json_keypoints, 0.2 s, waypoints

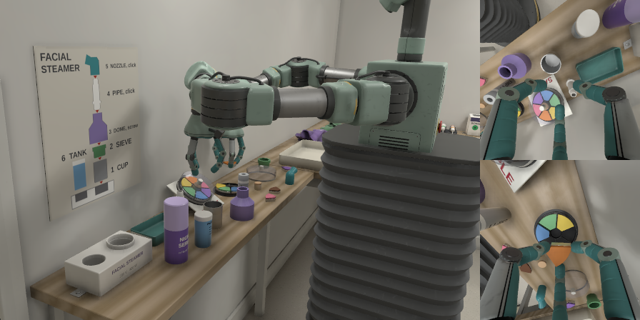R 558 -20 104, 0 0 -100, 60 -80 0, 38, tips 0 -26 147, 23 14 146, -24 14 146. L 487 270 169, 0 0 -100, -3 100 0, 48, tips 0 32 146, 28 -16 146, -27 -16 146. Base. Camera -87 1177 502, 43 -86 -28, -89 -46 4
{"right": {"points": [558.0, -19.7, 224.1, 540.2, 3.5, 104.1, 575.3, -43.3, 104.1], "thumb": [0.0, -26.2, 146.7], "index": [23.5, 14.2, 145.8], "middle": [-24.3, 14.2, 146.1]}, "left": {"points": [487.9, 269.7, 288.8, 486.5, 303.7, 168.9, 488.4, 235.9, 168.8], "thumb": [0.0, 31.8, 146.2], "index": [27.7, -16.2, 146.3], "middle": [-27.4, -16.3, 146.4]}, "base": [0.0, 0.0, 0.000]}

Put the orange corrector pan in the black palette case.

{"right": {"points": [575.2, -26.6, 203.7, 556.6, -15.0, 83.7, 593.2, -39.0, 83.7], "thumb": [0.0, -20.3, 144.9], "index": [19.9, 10.4, 144.2], "middle": [-20.2, 10.5, 144.1]}, "left": {"points": [487.9, 269.7, 288.9, 486.5, 303.8, 168.9, 488.4, 235.9, 168.8], "thumb": [0.0, 31.9, 146.2], "index": [27.8, -16.3, 146.2], "middle": [-26.8, -15.6, 146.8]}, "base": [-0.1, 0.1, 0.000]}
